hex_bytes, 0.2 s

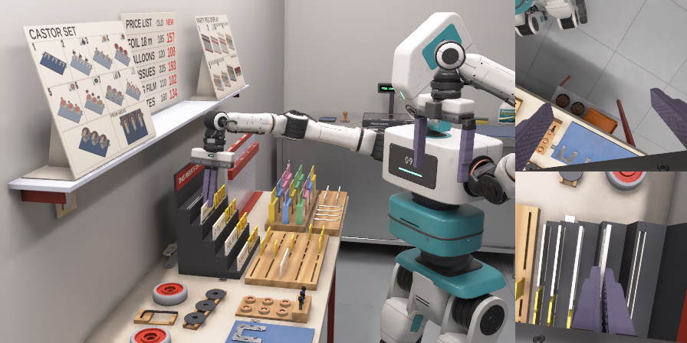R -159 591 1719, -12 98 -15, -97 -9 21, 4. L 415 363 1281, 0 100 0, 45 0 -89, 128. Base. Camera 807, 0 27 96, 100 1 0

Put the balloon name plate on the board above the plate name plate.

81C7EB82182F8267F6FFF800800800800800800000800800800
